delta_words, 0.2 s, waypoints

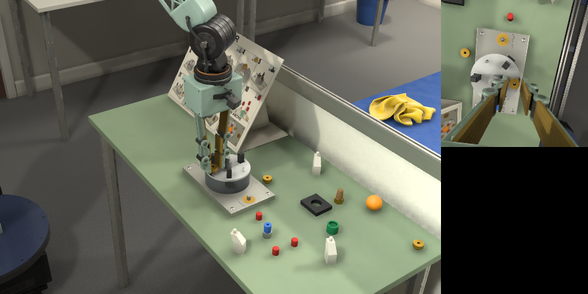R -11 836 1208, 0 100 0, -83 0 -56, 29. Base. Camera 1693, 1 55 84, 100 -1 0

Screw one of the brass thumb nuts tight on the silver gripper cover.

R right 0 ccw 21 B500500500
